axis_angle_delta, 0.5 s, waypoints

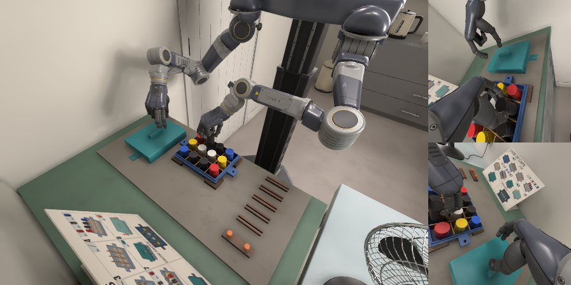R 497 -276 151, 0 1 -100, 82 58 0, 52, tips 15 13 124, 24 80 125, 6 80 126, -10 40 66, -21 39 60. L 411 -112 108, 1 0 -100, -70 71 -1, 27, tips 15 -25 124, 24 -67 125, 6 -67 125, -10 -43 56, -22 -42 51. Base. Camera 888 269 656, -57 -43 -70, -62 79 2

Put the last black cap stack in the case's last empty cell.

right position: 0.0 0.0 0.0; rotation: 0.36 0.08 0.93 0.9; thumb: 0.0 0.0 0.0; index: 0.0 0.0 0.0; middle: 0.0 0.0 0.0; ring: 0.0 0.0 0.0; little: 0.0 0.0 0.0
left position: 0.0 0.0 -3.2; rotation: -0.80 -0.58 0.12 0.3; gripper: 1.2; thumb: 0.1 -1.6 -0.4; index: -0.1 0.7 -0.2; middle: 0.0 0.7 -0.2; ring: 0.0 0.0 0.0; little: 0.0 0.0 0.0
base: 0.0 0.0 0.0
